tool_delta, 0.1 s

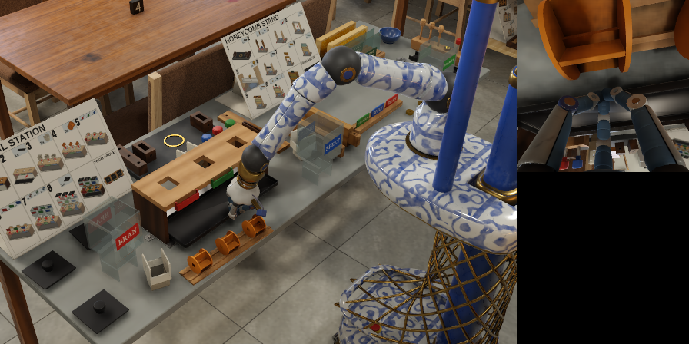R -50 1309 1477, -22 95 23, -97 -20 -12, 0, tips 0 -5 146, 8 1 146, -8 7 147. Base. Camera 1342, 1 62 79, 100 -1 0

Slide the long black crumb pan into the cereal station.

R499502507499500500526t500522485i472487477m528481475
